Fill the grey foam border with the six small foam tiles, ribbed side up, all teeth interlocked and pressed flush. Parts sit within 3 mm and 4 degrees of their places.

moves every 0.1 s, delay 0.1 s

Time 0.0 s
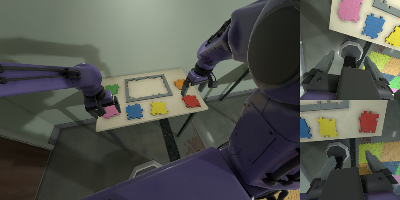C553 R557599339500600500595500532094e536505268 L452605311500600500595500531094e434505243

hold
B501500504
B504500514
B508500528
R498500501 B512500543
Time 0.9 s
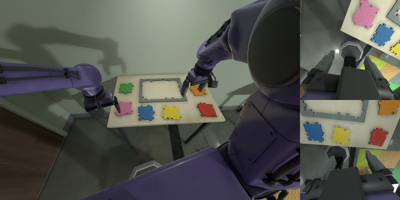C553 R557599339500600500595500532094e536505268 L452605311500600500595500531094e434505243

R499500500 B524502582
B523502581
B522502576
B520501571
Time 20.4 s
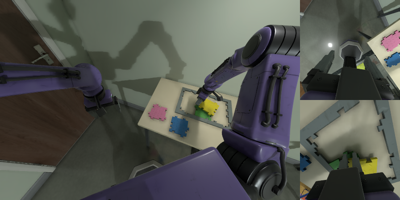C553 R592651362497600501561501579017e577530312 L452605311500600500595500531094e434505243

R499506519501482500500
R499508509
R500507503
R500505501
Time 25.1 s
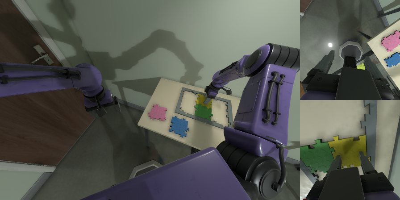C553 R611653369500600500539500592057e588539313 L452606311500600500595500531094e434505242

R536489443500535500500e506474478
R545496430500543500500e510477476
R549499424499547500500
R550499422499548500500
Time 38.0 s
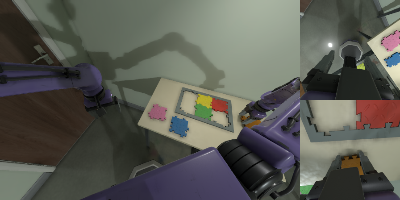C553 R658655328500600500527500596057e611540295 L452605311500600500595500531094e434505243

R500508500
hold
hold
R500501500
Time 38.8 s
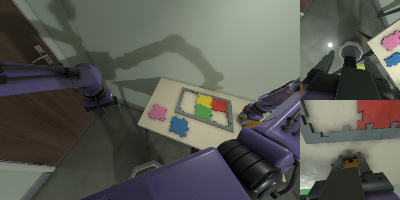C553 R659658328500600500527500596045e612541295 L452605311500600500595500531094e434505243

R500499500500500500490
R500494500500500500490
R500487500
R499479500
R499474499
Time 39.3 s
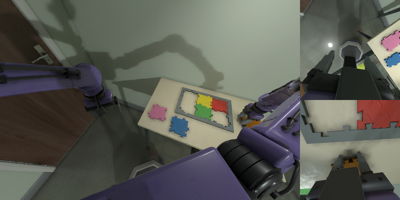C553 R659656328500600500527500596045e611540294 L452605311500600500595500531094e434505243

R500479499
R500486499
hold
hold
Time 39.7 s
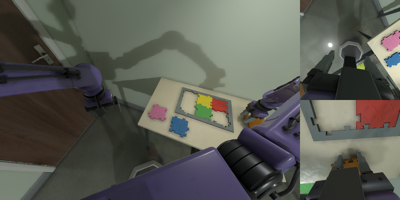C553 R659650328500600500527500596045e610536294 L452605311500600500595500531094e434505243

hold
R500500500
R498500501500501500500
R491501505500505500500e493498507
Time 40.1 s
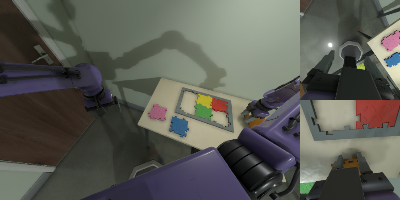C553 R659650328500600500527500596045e609536294 L452605311500600500595500531094e434505243

R480501511500512500500e486495513
R462501522501524500500e475492522
R445501531501535501500
R433501538501544501500
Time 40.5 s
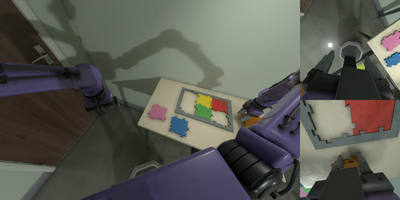C553 R650650333500600501545499589045e603534299 L452605311500600500595500531094e434505243

R426501541500547501500
R424501542500549501500
R423501542500549501500
R424500542501549501500
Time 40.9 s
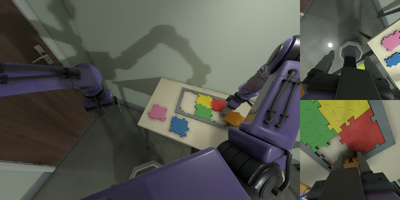C553 R628650346500600501582499557045e587532309 L452605311500600500595500531094e434505243

R424500542501549501500
R424500542501549501500
R424500542501549501500e433510518
R425501541501549501500e433513515
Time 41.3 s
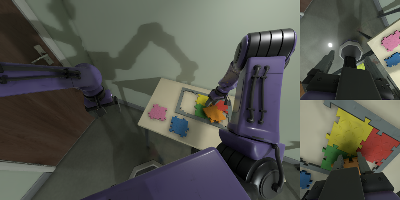C553 R606650358501600502600499509045e568533316 L452605311500600500595500531094e434505243

R429501539501546501500e437515511
R442503531501538501500
R458504523501527501500
R476507512
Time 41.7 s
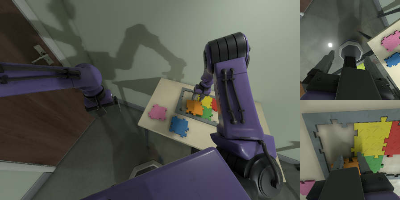C553 R589651368501600502596500470045e554536318 L453606311500600500595500531094e434505243

R489509507501508500500
R496508502
hold
R499501500500500500500
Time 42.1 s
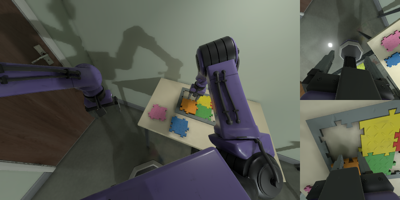C553 R584653370501600503592500461045e550539320 L452606311500600500595500531094e434505243

hold
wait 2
R501501500
R502502501
R502503500
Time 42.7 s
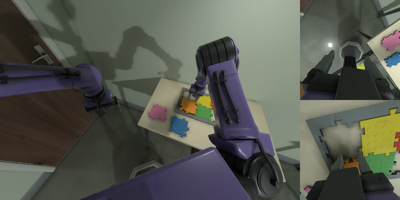C553 R584653370501600503592500461045e550539320 L452606311500600500595500531094e434505243

R501504500
R501504500
R500505500
R500505500
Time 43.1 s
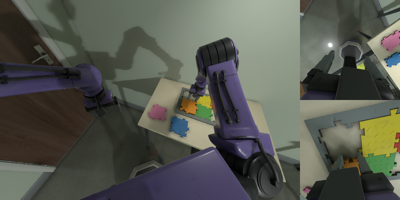C553 R585655370501600503592500461045e550540320 L452606311500600500595500531094e434505243

R500506500
R500505500501500500500
R500505500
R500503500502500499500
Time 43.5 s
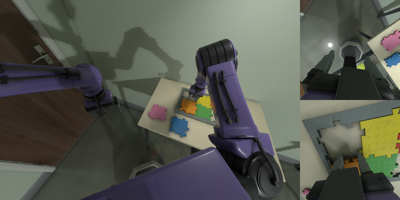C553 R585656371501600503592500461045e551541321 L452606311500600500595500531094e434505243

hold
hold
hold
R500500500500500500500
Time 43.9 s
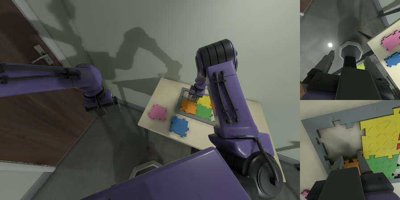C553 R585657371502600504592500461045e551541321 L452606311500600500595500531094e434505243

hold
R500500500500500500514
R500500500500500500509
hold
hold
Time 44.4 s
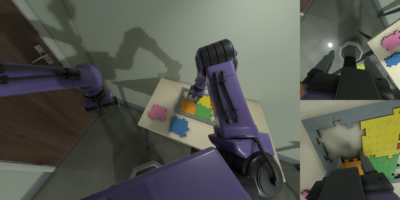C553 R585657371502600504592500461053e551541321 L452606311500600500595500531094e434505243

R500499500
R500495500
R498490497
R490488485499500501500
R480489470498500501500
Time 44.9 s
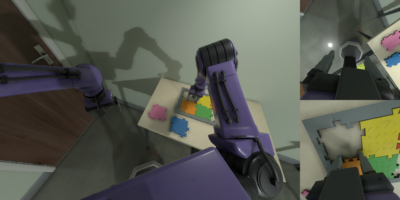C553 R585655370502600504592500461054e550539320 L452606311500600500595500531094e434505243

R471495458496500502500
R468500454496500502500e481481484
R476506464
R485510478
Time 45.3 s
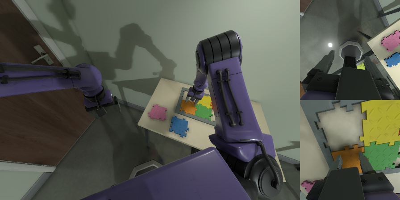C553 R577654359500600501592501461054e545533315 L452606311500600500595500531094e434505243

R494512490
R498512497499500500500
hold
hold
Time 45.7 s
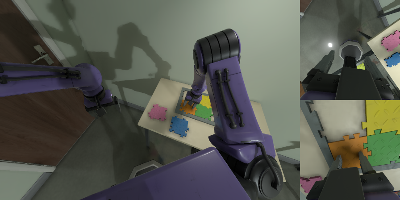C553 R574657355500600500592500461053e545534316 L452605311500600500595500531094e434505243

R500504500
hold
hold
R500492499500500500531
R499481498
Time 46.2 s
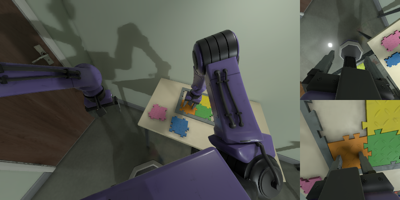C553 R574657356500600500592500461053e545534316 L452605311500600500595500531094e434505243

R495474494
R488473487500499500500
R477480473500497500500
R466488462500496500500
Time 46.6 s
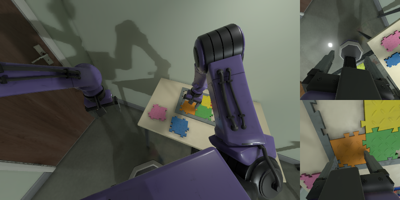C553 R572650353500600500592500461084e542528310 L452605311500600500595500531094e434505243

R460495455500495500500e478479471
R459498454500495500500
R467499461
R476498471499497500500
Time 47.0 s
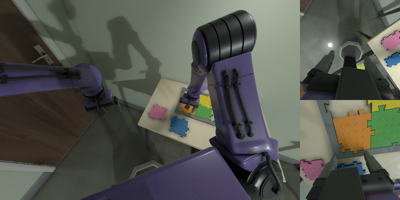C553 R561648341500600501594500466084e536522302 L452605311500600500595500531094e434505243

R486498483
hold
hold
hold
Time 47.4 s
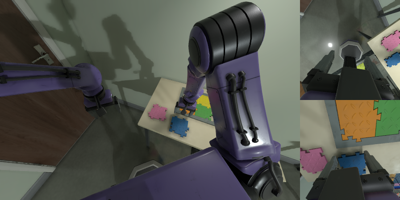C553 R556647335500600500595500468084e534520299 L452605311500600500595500531094e434505243

hold
R500507500
R500515499
R500522499
R500524499
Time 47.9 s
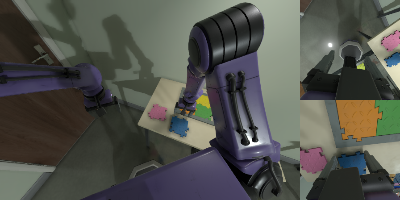C553 R556649335500600500595500468084e535521300 L452605311500600500595500531094e434505243

R500521500501500500500
R500517500
R500512500
R500508500
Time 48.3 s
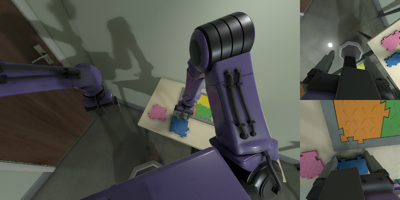C553 R556656335500600500595500468084e538525306 L452605311500600500595500531094e434505243

R500505500
hold
hold
R500500499500500500460
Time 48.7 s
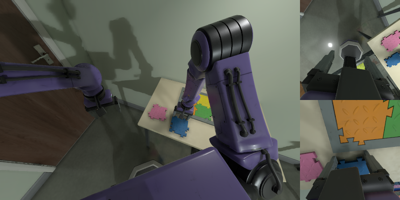C553 R556658335500600500595500468084e539525307 L452605311500600500595500531094e434505243

R500500499500500500460
R500500500500500500460
R500500500500500500490
R500499500500500500490
R500494500500500500490
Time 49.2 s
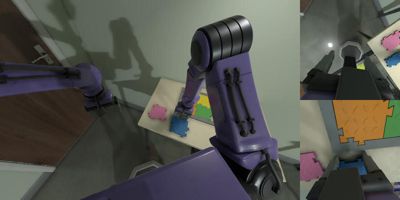C553 R556658335500600500595500468073e539525307 L452605311500600500595500531094e434505243

R500488500
R500479500
R500475499
R500478500
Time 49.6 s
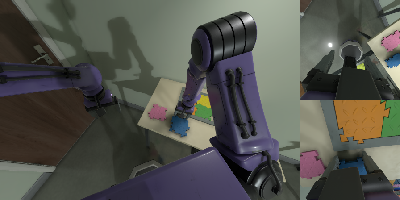C553 R556654335500600501595500468073e538524305 L452605311500600500595500531094e434505243

hold
hold
hold
hold
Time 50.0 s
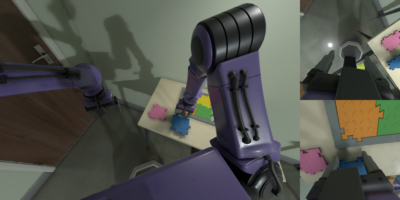C553 R556650335500600500595500468073e536521301 L452605311500600500595500531094e434505243

hold
R502500507500494500500e497504503
R504501516500486500500e500506508
R507502532500474500500
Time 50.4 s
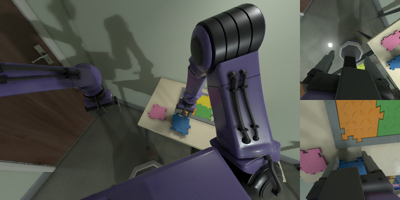C553 R557650336500600500596500472073e536521301 L452605311500600500595500531094e434505243

R511502547501463500500
R513502557501455500500
R515501561502451500500
R515500563502449500500
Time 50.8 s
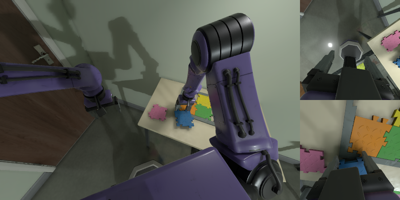C553 R560651351499600501599501513073e540526308 L452605311500600500595500531094e434505243

R515499563502449500500
R515499563502449500500e526525524
R515500563502449500500
R515500562502450500500
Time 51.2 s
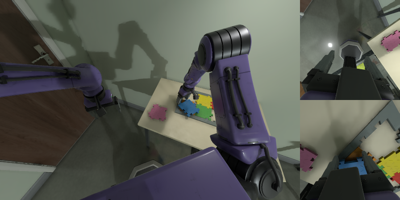C553 R563651367498600501583501556073e547531314 L452605311500600500595500531094e434505243

R514500559501452500500
R512501547501462500500
R509503534501473500500
R505507519501484500500
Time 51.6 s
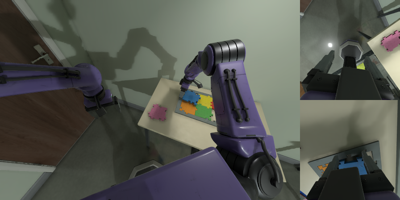C553 R568651385497600501545501589073e556542321 L452605311500600500595500531094e434505242

R502509509
hold
hold
hold
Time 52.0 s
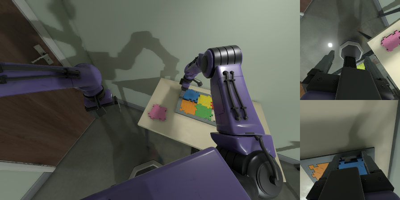C553 R568653388497600501539500592073e558545323 L452605311500600500595500531094e434505243

R500501500
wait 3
R499501500
R499502500
R499503500
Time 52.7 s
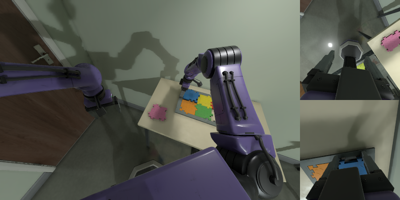C553 R568654388497600501539500592073e558545323 L452605311500600500595500531094e434505243

R500504500
R500505500
R500506500
R500506500
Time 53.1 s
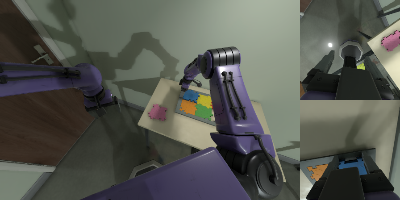C553 R568655388497600501539500592073e558546324 L452605311500600500595500531094e434505243

R500505500500501501500
R500504500501500502500
hold
hold
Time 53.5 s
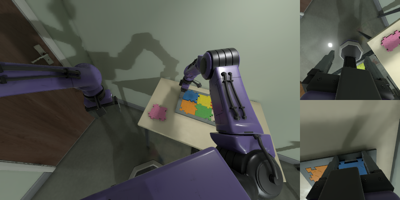C553 R568656388496600502539500592073e559547324 L452605311500600500595500531094e434505243

hold
hold
R500501499500500500514
R500501499500500500508
